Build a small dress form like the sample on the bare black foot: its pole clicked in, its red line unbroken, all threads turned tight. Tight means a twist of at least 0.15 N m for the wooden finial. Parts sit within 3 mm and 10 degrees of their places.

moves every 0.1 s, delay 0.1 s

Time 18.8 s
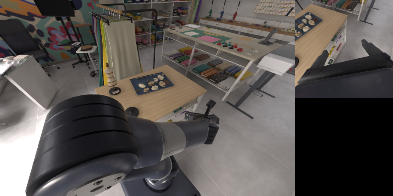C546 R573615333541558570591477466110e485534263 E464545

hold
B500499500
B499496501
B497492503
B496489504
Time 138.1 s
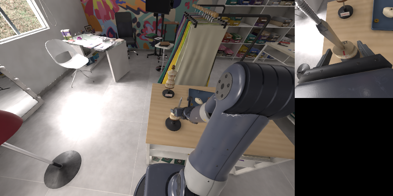C546 R556648365492571570599500511084e550533285 E506545

R505481461
R512483460
R524490465500502500500
R535501483500503500477
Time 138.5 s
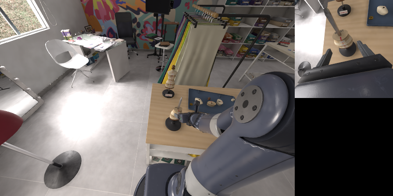C546 R562642350493570571600500510084e548528268 E506545

R541511506500504500500
R541518523499504500500
R539519530500505500500
R537518532500505500500
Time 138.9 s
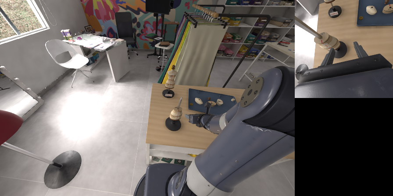C546 R579648356497570571600500504061e559533281 E506545

R537518534500505500500
R535517534501505500500
R535516536501505499500
R534515536500505499500
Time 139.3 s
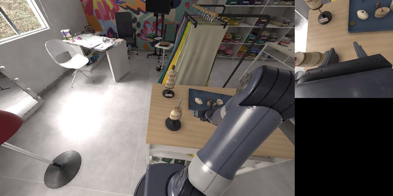C546 R595656372502570571600500497061e570541296 E506545

R534515536500505500500
R534514537501505500500
R534513538501505499500
R533512538500505499500
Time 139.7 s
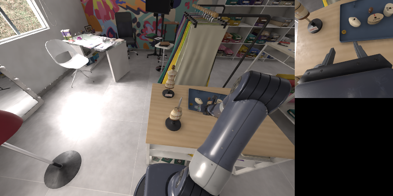C546 R612664390508570571599500489061e578552307 E506545

R533512538500505500500
R533512537501505500500
R533511538501505499500
R532509537500505499500
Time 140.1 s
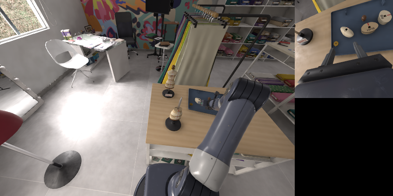C546 R626669407513570570598500482061e585565317 E506545

R532508536500505500500
R531508535501504500500
R530508536501504499500
R527506532
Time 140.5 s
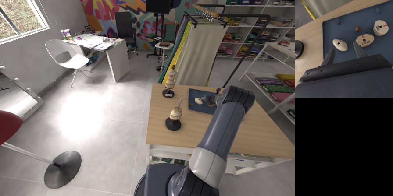C546 R638673421516570570597500477061e590581324 E506545

R521504526
R514502516501501500500
R506500507
hold
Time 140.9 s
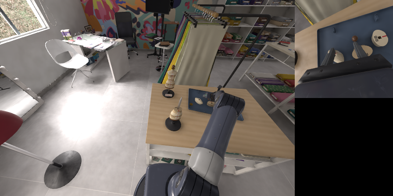C546 R645675428517570570597500476061e593591327 E506545

hold
hold
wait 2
R498498499
hold
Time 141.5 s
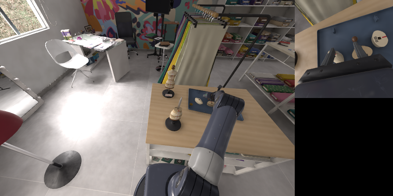C546 R645675428517569570597500476061e592591327 E506545

R499498499
hold
hold
B500499500
B500491500
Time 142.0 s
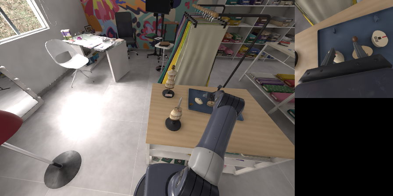C546 R645674428517569570597500476061e592591327 E506545

B500477500
B501463500
B501452499
B501447499
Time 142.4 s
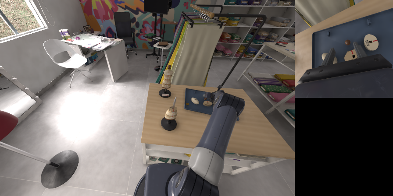C546 R645674428518569570597500476061e593591327 E506545

B501447500
B501454500
B500465499
B500480499
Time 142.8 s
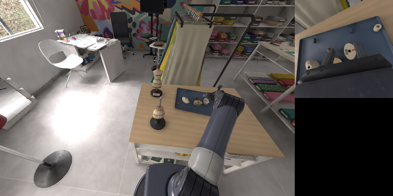C546 R644675428517569570597500476061e591591327 E506545

hold
hold
hold
hold
